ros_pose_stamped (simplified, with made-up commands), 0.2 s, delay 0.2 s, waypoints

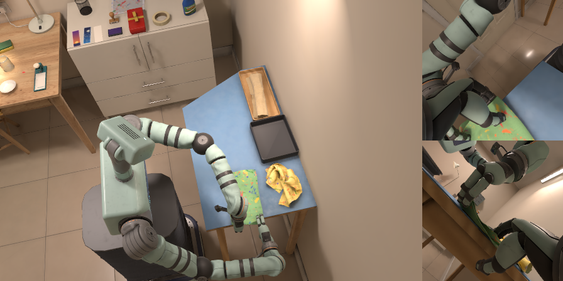R 528 -165 -10, 2 72 -69, 2 69 72, 50, tips 13 8 104, 18 70 105, 3 70 105. L 426 -146 21, -2 53 -85, -3 85 53, 16, tips 13 -20 105, 17 -50 105, 4 -47 106. Base. Camera 356 -707 1616, 2 53 -85, 98 -18 -9
right_pose: {position: {x: 0.5285, y: -0.1650, z: -0.0105}, orientation: {x: 0.014, y: 0.920, z: 0.391, w: 0.006}}
right_gripper: {position: 0.0496}
right_thumb: {thumb_x: 0.0125, thumb_y: 0.0081, thumb_z: 0.1044}
right_index: {index_x: 0.0180, index_y: 0.0702, index_z: 0.1054}
right_middle: {middle_x: 0.0029, middle_y: 0.0703, middle_z: 0.1051}
left_pose: {position: {x: 0.4259, y: -0.1459, z: 0.0214}, orientation: {x: 0.019, y: -0.961, z: -0.276, w: 0.004}}
left_gripper: {position: 0.0155}
left_thumb: {thumb_x: 0.0125, thumb_y: -0.0204, thumb_z: 0.1050}
left_index: {index_x: 0.0175, index_y: -0.0498, index_z: 0.1055}
left_middle: {middle_x: 0.0038, middle_y: -0.0472, middle_z: 0.1059}
base: {forward: 0.0000, left: 0.0000, turn_left: 0.000}

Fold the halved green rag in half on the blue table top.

right_pose: {position: {x: 0.5287, y: -0.1650, z: -0.0107}, orientation: {x: 0.014, y: 0.921, z: 0.390, w: 0.006}}
right_gripper: {position: 0.0491}
right_thumb: {thumb_x: 0.0126, thumb_y: 0.0081, thumb_z: 0.1044}
right_index: {index_x: 0.0180, index_y: 0.0699, index_z: 0.1054}
right_middle: {middle_x: 0.0039, middle_y: 0.0703, middle_z: 0.1051}
left_pose: {position: {x: 0.4262, y: -0.1488, z: 0.0183}, orientation: {x: 0.020, y: -0.961, z: -0.274, w: 0.003}}
left_gripper: {position: 0.0004}
left_thumb: {thumb_x: 0.0126, thumb_y: -0.0316, thumb_z: 0.1040}
left_index: {index_x: 0.0175, index_y: -0.0409, index_z: 0.1047}
left_middle: {middle_x: 0.0038, middle_y: -0.0377, middle_z: 0.1050}
base: {forward: 0.0003, left: -0.0001, turn_left: 0.000}
